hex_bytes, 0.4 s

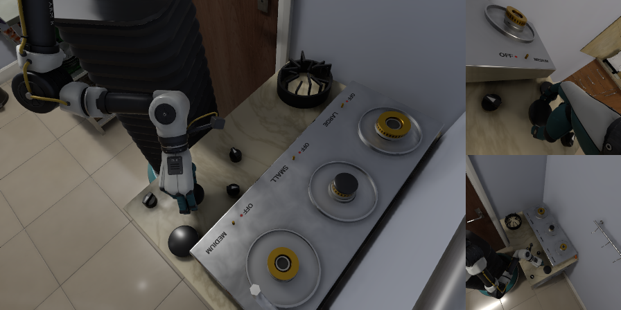R -162 631 286, 0 100 -2, 0 -2 -100, 56, tips 15 10 124, 24 80 125, 6 81 125, -10 40 59, -21 41 54. Base. Camera 683, -8 84 53, 100 9 0

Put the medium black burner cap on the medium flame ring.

B71AF054C80380E83A9328008008008008008008008008007FB8127E28027FD7ED800800800
